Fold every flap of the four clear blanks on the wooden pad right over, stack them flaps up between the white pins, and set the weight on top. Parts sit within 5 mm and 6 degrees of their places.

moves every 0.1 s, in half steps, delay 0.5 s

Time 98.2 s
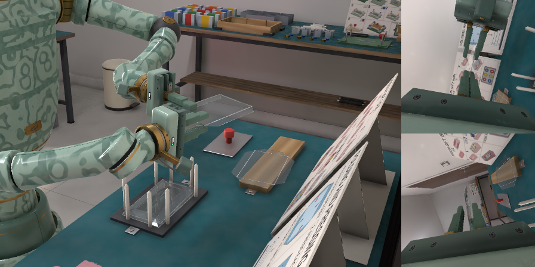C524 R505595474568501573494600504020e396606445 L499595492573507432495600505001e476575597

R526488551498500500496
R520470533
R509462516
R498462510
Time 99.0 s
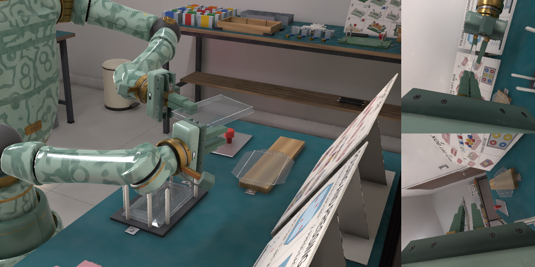C524 R515600475568501574494600504016e407599450 L500595492573507432495600505001e476575597

R481504517
hold
R496500502
hold
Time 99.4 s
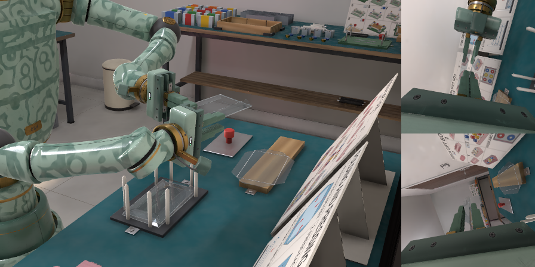C524 R513595477568502573494600504016e405600449 L499595492573506432495600504001e476575597

R498500500500500500484
hold
hold
hold
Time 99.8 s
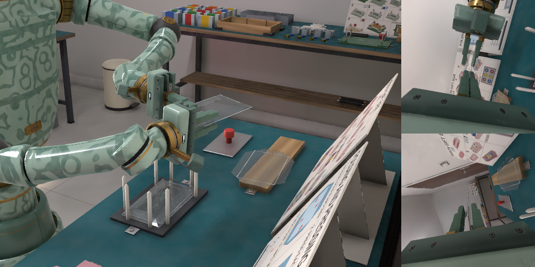C524 R510595480568502573494600504016e401604448 L500595492573507432495600505001e476575597

hold
hold
hold
hold
